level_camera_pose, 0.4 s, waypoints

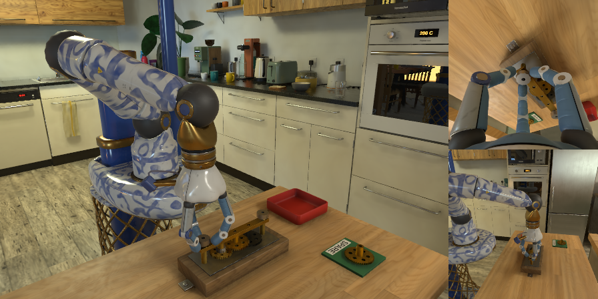R -49 351 537, 0 100 0, 45 0 89, 29, tips 0 -23 147, 18 11 147, -20 10 146. Base. Camera 1288, -1 31 95, 100 2 0
R488588384500600500545500589029t500500500i500500500m500500500 B500500500

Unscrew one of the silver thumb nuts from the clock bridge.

R488588384500600500599500517030i502501500m501500500
